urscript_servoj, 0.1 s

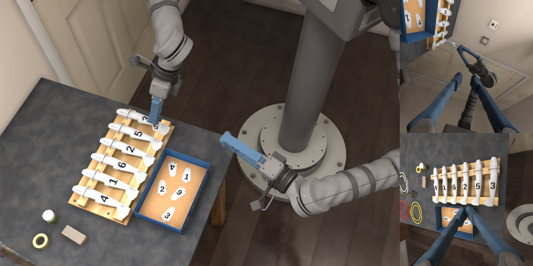R joints 91 16 -101 86 -134 82 -80, 642 -2 180, 40 5 -92, -67 -66 -33, 0. L joints 12 44 -12 96 151 -71 42, 528 201 235, 29 -96 1, 22 8 97, 22. Camera 837 631 1217, -23 -44 -87, -84 54 -5
servoj([1.5898, 0.2791, -1.7573, 1.5031, -2.3422, 1.4397, -1.3951]) # right
rq_move(255) # right
servoj([0.2096, 0.7732, -0.2135, 1.6763, 2.6435, -1.2323, 0.7247]) # left
rq_move(210) # left

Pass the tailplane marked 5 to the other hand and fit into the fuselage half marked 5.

servoj([1.6331, 0.1118, -1.8704, 1.3131, -2.3237, 1.6018, -1.4496]) # right
